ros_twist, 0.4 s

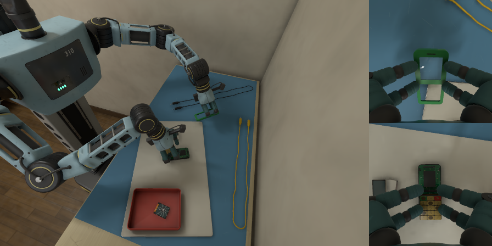R 552 1 44, 34 23 -91, 57 -82 0, 17, tips 19 -17 109, 19 16 109, -19 20 111, -19 -20 111. L 607 247 50, 37 1 -93, 56 -80 22, 34, tips 19 26 111, 19 -25 111, -19 -25 111, -19 26 111. Base. Camera 715 -296 614, -26 59 -77, 90 43 3

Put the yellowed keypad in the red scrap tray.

right_twist: {linear: {x: 0.026, y: -0.179, z: 0.015}, angular: {x: 0.00, y: 0.00, z: -0.50}}
right_gripper: {position: 0.017}
right_thumb: {thumb_x: 0.000, thumb_y: 0.000, thumb_z: 0.000}
right_index: {index_x: 0.000, index_y: 0.000, index_z: 0.000}
right_middle: {middle_x: 0.000, middle_y: -0.003, middle_z: -0.004}
right_ring: {ring_x: 0.000, ring_y: 0.007, ring_z: -0.006}
left_twist: {linear: {x: 0.000, y: 0.000, z: 0.000}, angular: {x: 0.00, y: 0.00, z: 0.00}}
left_gripper: {position: 0.019}
left_thumb: {thumb_x: 0.000, thumb_y: 0.000, thumb_z: 0.000}
left_index: {index_x: 0.000, index_y: 0.000, index_z: 0.000}
left_middle: {middle_x: 0.000, middle_y: 0.000, middle_z: 0.000}
left_ring: {ring_x: 0.000, ring_y: -0.001, ring_z: -0.004}
cmd_vel: {linear: {x: 0.000, y: 0.000}, angular: {z: 0.000}}
